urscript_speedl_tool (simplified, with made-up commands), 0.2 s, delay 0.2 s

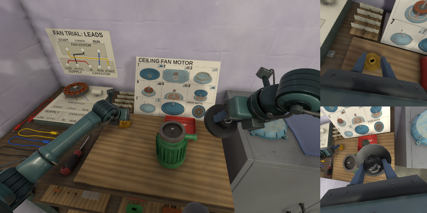R 196 322 325, -20 83 52, 98 19 8, 48. L -178 507 532, 7 75 66, 99 1 -11, 42. Base. Head 12 40. Camera 577, 0 64 77, 100 0 0

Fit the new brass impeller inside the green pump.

right: speedl(in_tool([0.000, 0.000, 0.000, 0.00, 0.00, 0.00]), a=5)
right: rq_move(165)
left: speedl(in_tool([-0.029, 0.002, 0.036, 0.00, 0.00, 0.00]), a=5)
left: rq_move(158)
set_base([0.000, 0.000, 0.00])
set_head([0.00, 0.00])
